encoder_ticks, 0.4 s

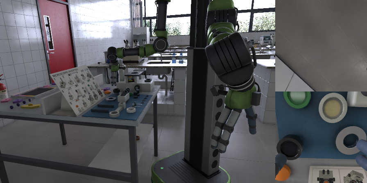R joints 32 -4 92 -39 -90 -84, 346 -463 125, 3 -1 -100, 60 80 2, 98, tips 0 -58 145, 12 57 147, -12 57 147. L joints 41 33 50 -27 -113 -45, 443 593 176, 0 0 -100, -100 0 0, 126, tips 0 75 145, 12 -74 147, -12 -74 147. Torso joints 819. Base. Camera 889 856 438, -47 -84 -27, -87 50 -4
2410,2001,3099,1605,1018,1097,98,0,-58,145,12,57,147,-12,57,147,2512,2423,2613,1741,766,1541,126,0,75,145,12,-74,147,-12,-74,147,819,0,0,2048

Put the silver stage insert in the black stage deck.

2293,2095,2892,1619,1035,1225,98,0,-59,146,12,58,147,-12,58,147,2512,2422,2616,1741,765,1540,126,0,75,145,12,-74,147,-12,-74,147,819,0,0,2048
